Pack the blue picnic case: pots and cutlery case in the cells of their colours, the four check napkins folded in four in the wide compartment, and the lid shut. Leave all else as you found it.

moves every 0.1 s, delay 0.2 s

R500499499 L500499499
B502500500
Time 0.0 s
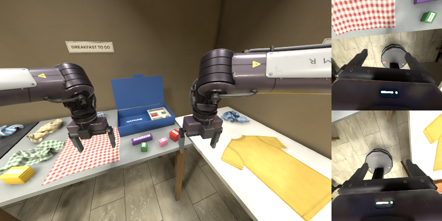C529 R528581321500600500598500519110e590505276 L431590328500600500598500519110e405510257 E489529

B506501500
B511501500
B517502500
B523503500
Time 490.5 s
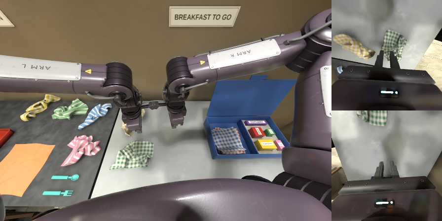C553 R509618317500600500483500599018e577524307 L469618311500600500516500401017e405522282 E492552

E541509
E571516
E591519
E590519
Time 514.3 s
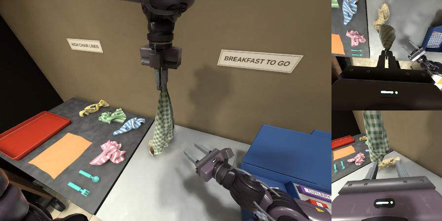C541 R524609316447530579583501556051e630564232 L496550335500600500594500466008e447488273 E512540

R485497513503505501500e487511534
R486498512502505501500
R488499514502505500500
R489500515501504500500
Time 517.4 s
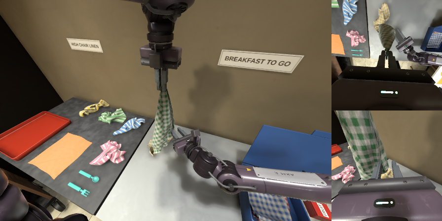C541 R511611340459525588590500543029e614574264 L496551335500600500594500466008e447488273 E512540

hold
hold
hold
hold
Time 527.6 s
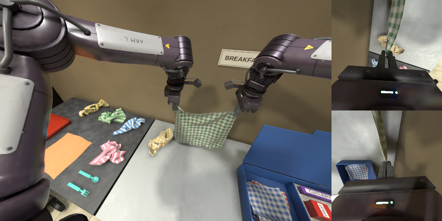C541 R580591345502599517517483597002e600512261 L510591357503598517483517403008e448507298 E512540

R496512484 L496512483
R496512484 L496513484
R496513484 L496514485
R496515483 L496514484499500500500
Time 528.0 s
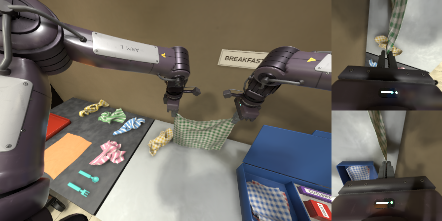C541 R579597340502599517517483597002e605515259 L509597351503598517483518403008e444508299 E512540

R496515482499500500500 L496515482
R496515482 L496516481499500500500
R496516482499500500500 L496516482499500500500e499504503
R496516482 L496516482499500500500
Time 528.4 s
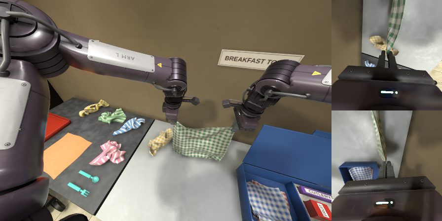C541 R577604333502599516517484597002e609518256 L508604344503599516483517403008e441510301 E512540

R496516481499500500500 L496516482499500500500
R496516481498500500500 L496516481498500500500
R496516482e508514500 L495516482
R496516482499500500500e510518499 L495516482499500500500
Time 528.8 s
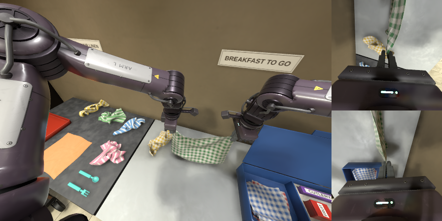C541 R576611325502599515517485597002e613521254 L507611337503599515483515403008e440512302 E512540

R496516482e508514499 L496516482
R496515482499500500500 L496516482499500500500
R495515482 L496516482
R495516482499500500500 L496517482498500500500
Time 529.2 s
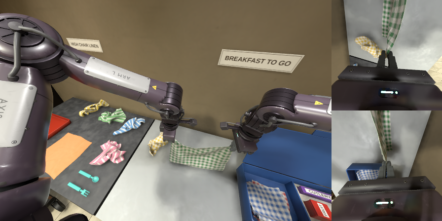C541 R575619317502599513517487598002e617527252 L505619329503599513483514402008e439515304 E512540

R496516482 L495517481
R496516482499500500500e505512499 L495516482499500501500e505506504
R496517481498499500500e506516499 L496516482e507506504
R496516481 L497516482499500500500e505509505
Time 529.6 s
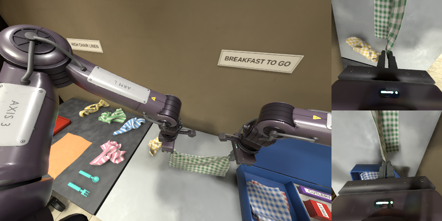C541 R574627310502599512517488598002e619531251 L504627321503599511483511402008e439518306 E512540

R496516482499500501500 L496516481e504509505
R496516482e505514498 L495516482499500500500e505509505
R495516482499500500500e506518498 L495516482499500500500e506510505
R496516482499500500500 L496517481498500500500e506511505
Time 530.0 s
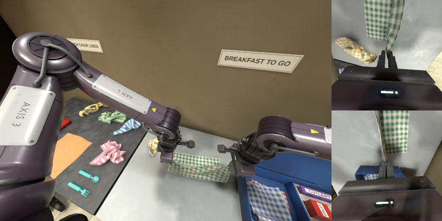C541 R572634302501600510517490598002e622536250 L503634313502600510483510402008e441521308 E512540

R496517481498500500500 L496517481
R495517481e503514500 L496517481499500500500
R495517481499500500500e504517498 L495517482499500500500
R496516481499500500500e502514499 L496517482498500500500
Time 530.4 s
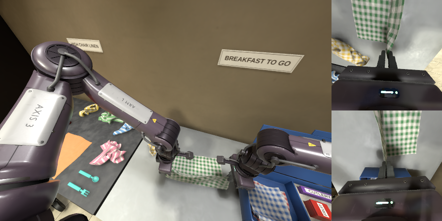C541 R571642294501600507517493598002e624542249 L501642305502600508483508402008e443525310 E512540

R496516481499500500500 L496517481
R496517481499500500500e502513498 L495517481499500500500
R496517481498500500500e502517498 L495517481499500500500
R496517482e502516497 L496517481499500500500
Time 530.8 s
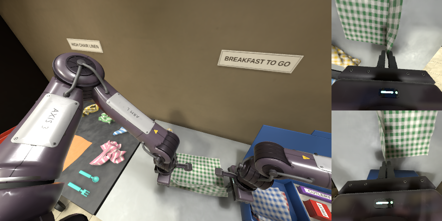C541 R569650286501600506517494598002e626549247 L500650297501600505483506402008e447531313 E512540

R496517482499500501500 L496518481498500500500
R495517481e502514494 L496517481
R495517481499500500500e501515497 L496517482499500500500e512515502
R496516481498500500500 L495517481
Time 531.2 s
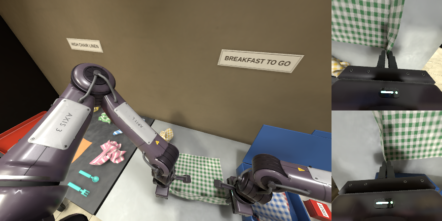C541 R568658278500600503517497598002e627555245 L498658289501600503482503402008e451538315 E512540

R496516481 L495517482499500500500
R496518481499499500500e500513497 L496518481498499500500e503525504
R495516483498499500500e500515496 L496516483e498529502
R497509490499500500500 L497509490499500500500e498519502
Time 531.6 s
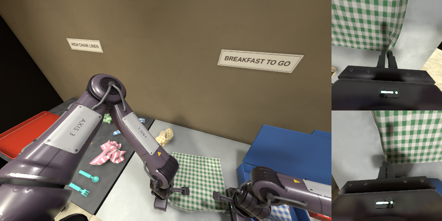C541 R567666270500600502517499599002e627561244 L497666281501600502482502402008e456545316 E512540

R499502496 Le497507501
hold
hold
hold
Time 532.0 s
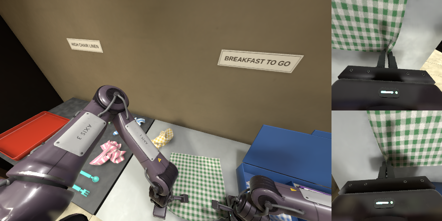C541 R566671265500600500517500599002e627565242 L496671277500600500483500401008e455553317 E512540

hold
R499499500
R499499501
L499500499
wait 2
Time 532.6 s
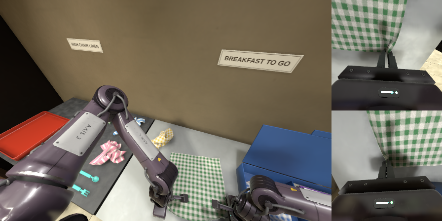C541 R566670265500600500517500599002e627565242 L496671277501600500483500401008e455553317 E512540

hold
E491506
E468521
E442540
E426551
E433547
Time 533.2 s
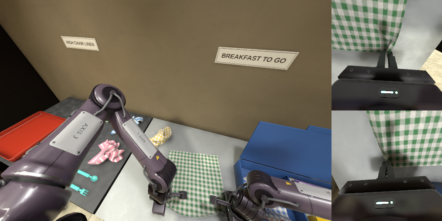C542 R564670268500600500512500599002e627564248 L494670277501600500487500401008e451553315 E510542

E457530
hold
hold
hold
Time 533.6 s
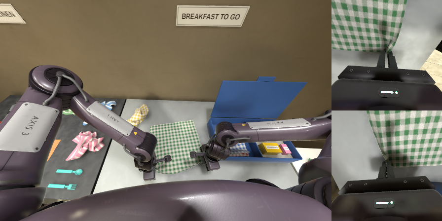C554 R550665287500600500484500599002e616560284 L481666275501600500515500401008e429549300 E493553

hold
hold
hold
R499499499500500500514 L499499499500500500512
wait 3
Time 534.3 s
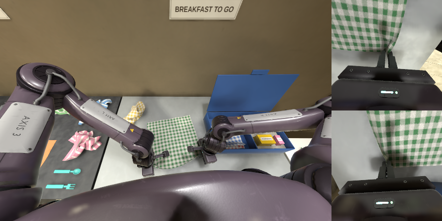C555 R549665288499600500482500598002e614560288 L479665275501600500518500402008e427548298 E492554

hold
hold
hold
hold
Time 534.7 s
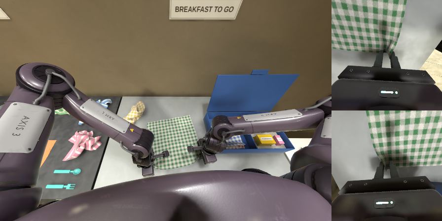C555 R549665288499600500482500598016e614560288 L479665275501600500518500402020e427548298 E492554

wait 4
R501500494 L500500494
R502500489 L500500489
R502499487 L500499487
R502498487 L499499488501500501500
R502498488 L499498489
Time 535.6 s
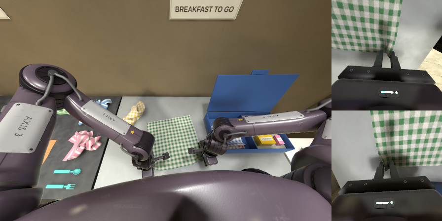C555 R549665285499600500482500598016e615560286 L480665272501600500518500402020e428549298 E492554

R502497490 L500497490
R501494492500500499500e503503495 L499494492
R501491494e505502494 L498491494
R501488496 L499489496
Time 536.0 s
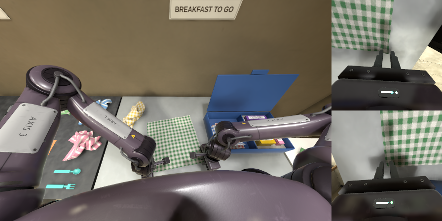C555 R550664281500600500482500598016e617560284 L480664268500600500518500402020e429550299 E492554

R501487497 L499488496
R501487497 L499487496e498489499
R500488497 L499488497e499489499
R499493498 L499493498e499494499
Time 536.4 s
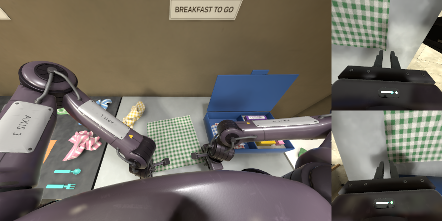C555 R551659279500600500482500598016e619560281 L479659266500600500518500402020e429547299 E492554

Le500497500
hold
hold
hold
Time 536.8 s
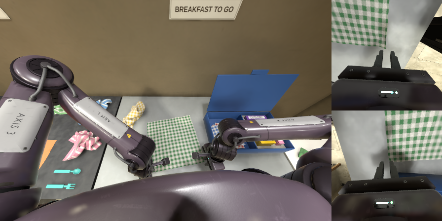C555 R551657279500600500482500598016e620559280 L479657266500600500518501402020e429545299 E492554

R500499499
R499493504500500500522 L499494503500500500518
R498484513 L499484512
R497479519 L498479519
R496479521 L496479522
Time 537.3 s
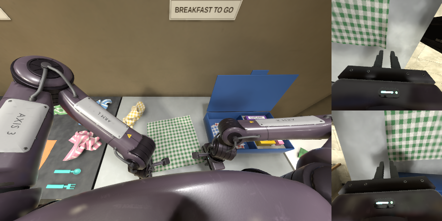C554 R551656280500600500482500598016e619558280 L479656267500600500518500402020e429544299 E492554

R496484524 L496484524500499499500
R496491527 L497491527
R496495530 L496496530500500500500
R496498531 L496498531e494493496
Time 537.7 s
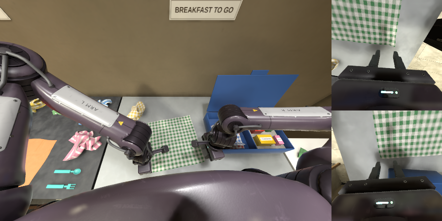C554 R550648290500600500482500598038e619555282 L478648277500600500518500402038e421535295 E492554

R496499532 L496499532e496494497
R496499532 L496499532e495496497
R495499531e489495515 L496500531
R495499531 L496500531
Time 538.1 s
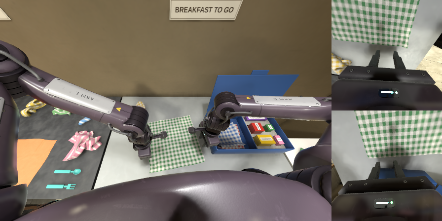C555 R549647304500600499482501598038e615554287 L477647291500600500518500402038e418532293 E492554

R496499524 L496499523
R498500510 L498499510
L499499501
hold
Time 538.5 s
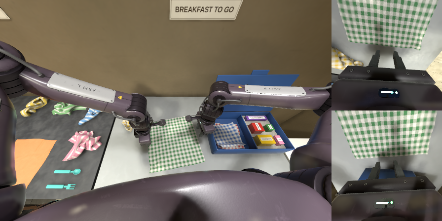C555 R547647317500600499482501598038e611552292 L475647303500600500518500402038e417532292 E492554

hold
R499499499
hold
L499501500
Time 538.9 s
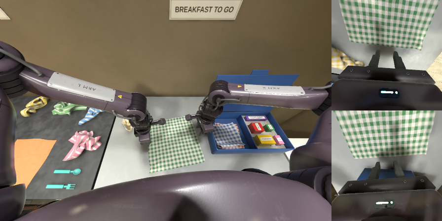C555 R547647317500600500482500598038e611552293 L475646304500600500518500402038e417532293 E492554

hold
hold
hold
R499509502 L499509500
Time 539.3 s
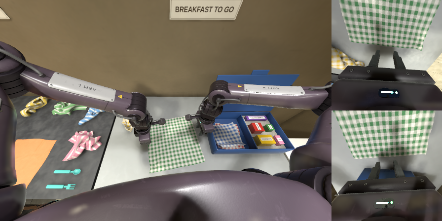C555 R547647317500600500482500598038e611552292 L475647304500600500518500402038e417532292 E492554

R499520505 L499519502
R499524505 L498523503
R499523506 L499523503500499500500
R499522504501499500500 L499523502e499526504
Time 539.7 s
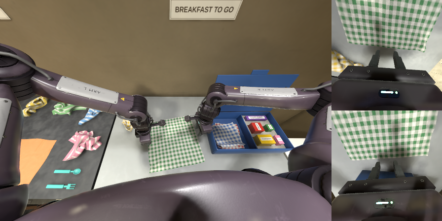C555 R547652319500600500482500598038e610554294 L475652305500600500518500402038e418535294 E492554

R500522503 L499522501e492532501
R499521502e494508505 L498521500e495528499
R499519501 L498519500e499520501
R499511500 L499511500
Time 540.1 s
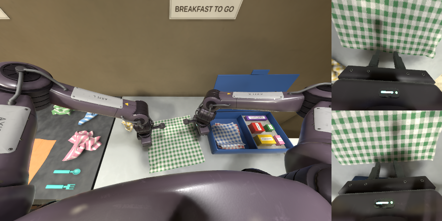C555 R547662321500600500481500598038e607558296 L475662306500600500519500402038e418545295 E492554

hold
hold
hold
hold
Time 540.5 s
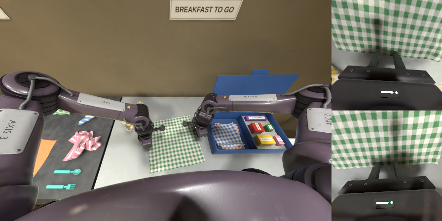C555 R546667322500600500481500598038e605560297 L475667307500600500519500402038e418551295 E492554

L499500499
R500500499
R500501499 L499502499
R500502499 L499503499
R499503499 L500503499
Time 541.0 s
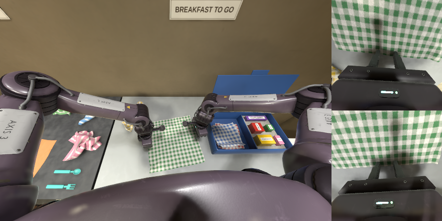C555 R547668322500600500481500598038e606560297 L475667307500600500519500402038e418551295 E492554

R499503499 L500503499
hold
hold
hold
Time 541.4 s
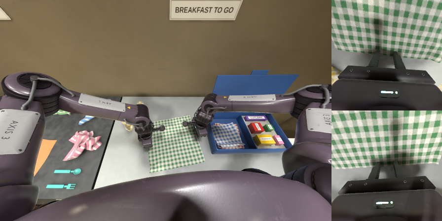C554 R547668322500600500481500598038e605561298 L475668307500600500519500402038e418552296 E492554

R499502499500500501497 L500503499500500500497
L500502499
hold
L499502499500500499497
hold
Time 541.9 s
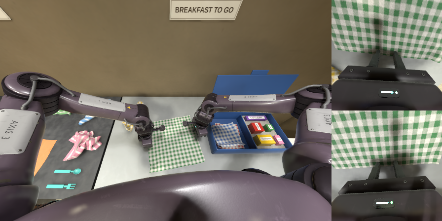C554 R547668322500600500481500598038e605561297 L475668307500600500519500402035e418552296 E492554

R499501499500500500497 L499502499500500500497
hold
R499502499500500500497 L499502499500499500497
hold
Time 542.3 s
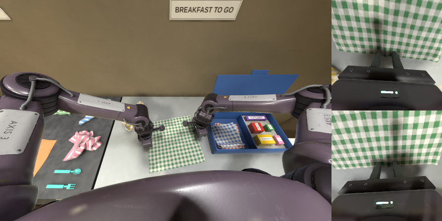C554 R546668322500600500481500598033e605561297 L475668307500600500519500402030e417552296 E492554

R500502498500500500497 L499502498500500500497
hold
R500502499500500500497 L499503499500500500497
hold
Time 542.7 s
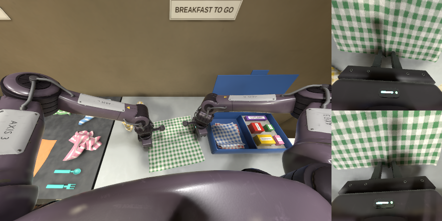C555 R546668322499600500481500598027e605561297 L475668307500600500520500402025e417552296 E492554

R500503499500500500497 L499502499500500500497
hold
R500503499500500500497 L499503499500500500497
hold
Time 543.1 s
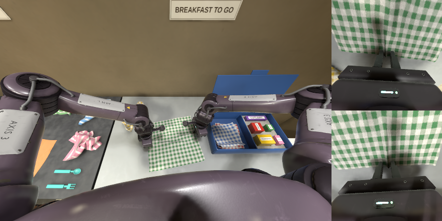C554 R546668322499600500481500598022e606561297 L475668307500600500520500402020e417552296 E492554

R500502498500500499497 L499502499500500500497
hold
R499503499500500500497 L499503499500500500497
hold
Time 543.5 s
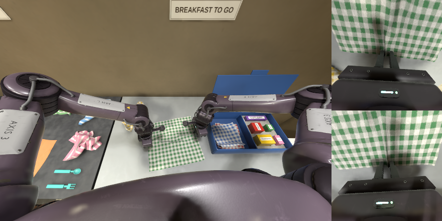C554 R546668322500600500481500598017e605561298 L475668307500600500520500402014e417552296 E492554

R500502499500500500497 L499502499500500500497
hold
R500503499500500500497 L499503499500500500497
hold
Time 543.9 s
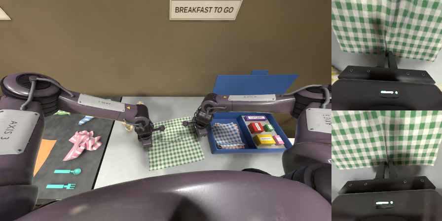C554 R546668322500600500481500598012e605561298 L475668307500600500520500402008e417552296 E492554

R500502498500500500497
L499502499
L499502499499500500497
hold
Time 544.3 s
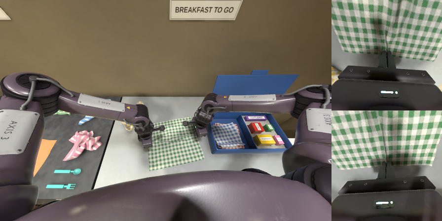C554 R546668322500600500481500598002e605561297 L475668307500600500519500402003e417552296 E492554

L499503498
L499503498500500500507
hold
R500503498 L499502498
hold
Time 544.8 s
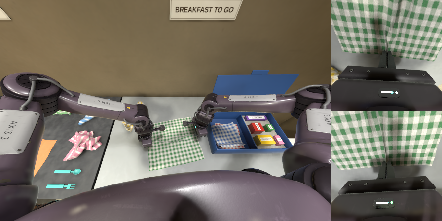C555 R546668322500600500481500598002e606561297 L475668307500600500519500402002e417552295 E492554

hold
hold
hold
L499502499500500500490
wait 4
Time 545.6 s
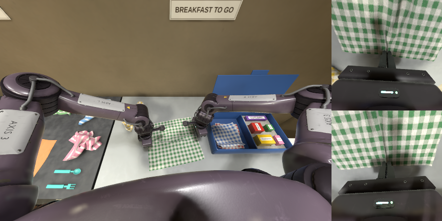C555 R546668322499600500481500598002e606561297 L475668307500600500519500402002e417552295 E492554

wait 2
R500493498 L499492498
R500482498 L499482498
R500476499 L499477499
R500475499 L500476498500499500500
R499476499500499499500 L499476498
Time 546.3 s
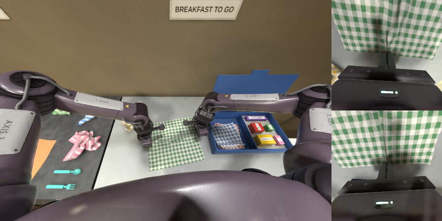C555 R546664322500600500481500598002e606559296 L474664306500600500519500402002e416550294 E492554

R499476499 L499477499
R499476500 L499477499
R499476500 L500477498500499501500e500484498
R499476500500499500500 L500477498
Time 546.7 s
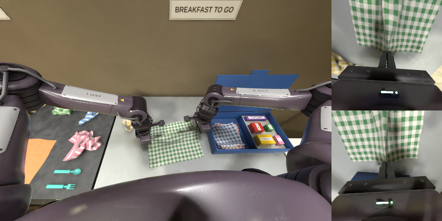C555 R547654322500600500480500598002e608556295 L474654307500600500520500402002e413544293 E492554

R500477500 L500476498
R499476500500499500500e499481501 L499476498500499500500e498494497
R499476500e497476502 L499477498e496487495
R499476500500499500500e497479501 L499478497500499499500e498485494
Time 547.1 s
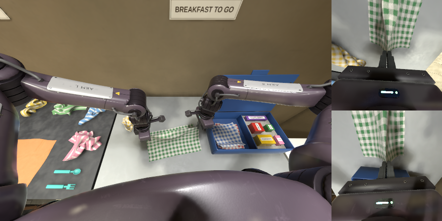C555 R547643322500600500479500598002e610552293 L475643306500600500521500402002e412537292 E492554

R499477499e498482500 L499477498e495487493
R498478501500499500500e495481501 L499477498
R497481504e493482503 L499480498500499500500
R493485510501496500500e490484506 L497485499501495501500
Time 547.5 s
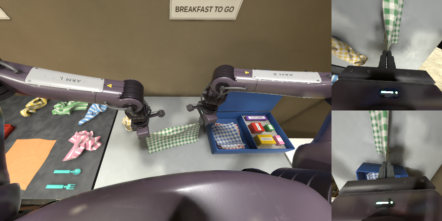C555 R546632323500600500478500597002e610542293 L475633306500600500523500403002e410531289 E492554

R489490515502492501500e489488508 L496491500502493501500
R487493518502491501500 L495494501502492501500
R487494520503492501500 L494494501503491501500
R486495519503492501500 L495495500503491501500
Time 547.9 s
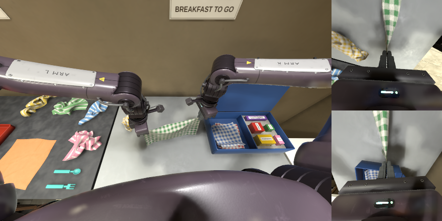C555 R544626327499600501471498596002e607535294 L474626306499600501529502404002e409528287 E492554

R486495519503491501500 L495495499503492501500
R487495520503491501500 L494495499503492501500e499495497
R487495520503492501500 L494496500502491501500e501492497
R486495519503492501500 L495496500502491501500e503491498
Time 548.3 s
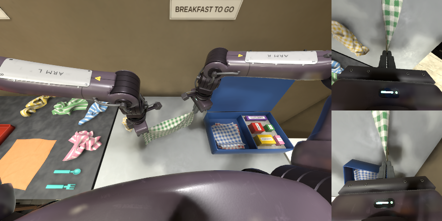C555 R538624336497600505459494591002e601533298 L472624306497600505541506409002e408527286 E492554

R486496520503492501500 L496496500503492501500e503492498
R485498519503491502500 L497498500503492502500e505496501
R484499518503491502500 L497500501502491502500
R484500518503491502500 L498500502502491502500
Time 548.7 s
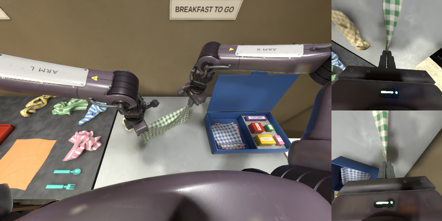C555 R532622346495600508448490585002e596532302 L470622307494599509553510416002e409523284 E492554

R483501519503491503500 L498501501503491502500e511493502
R483500519503491503500 L498501501503491503500e515487501
R483500518503491503500 L498501501503491503500
R483501517503492502500 L499501501503491502500
